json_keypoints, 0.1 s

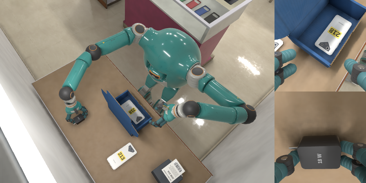R 699 -135 25, 10 22 -97, -98 16 -6, 51, tips 0 -35 145, 12 33 146, -12 34 147. L 427 210 196, 24 -51 -83, -91 -42 0, 68, tips 0 43 146, 12 -42 147, -12 -42 147. Base. Camera 786 335 1134, -37 -27 -89, -68 73 6
{"right": {"points": [688.0, -160.7, 141.3, 734.5, -140.6, 26.9, 664.3, -129.0, 22.6], "thumb": [0.0, -34.9, 145.0], "index": [11.5, 33.5, 146.4], "middle": [-11.5, 33.5, 146.5]}, "left": {"points": [397.5, 270.7, 294.9, 386.8, 191.0, 195.6, 466.3, 228.3, 196.0], "thumb": [0.0, 43.2, 145.7], "index": [11.5, -41.8, 146.6], "middle": [-11.5, -41.8, 146.6]}, "base": [0.0, 0.0, 0.000]}

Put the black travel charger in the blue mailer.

{"right": {"points": [687.9, -160.7, 144.3, 727.3, -139.4, 29.5, 671.6, -130.2, 26.0], "thumb": [0.0, -21.4, 142.3], "index": [11.5, 22.7, 144.5], "middle": [-11.5, 22.8, 144.6]}, "left": {"points": [397.5, 270.8, 294.9, 386.6, 190.9, 195.6, 466.4, 228.4, 195.9], "thumb": [0.0, 43.5, 146.0], "index": [11.5, -42.2, 146.9], "middle": [-11.5, -42.2, 146.9]}}
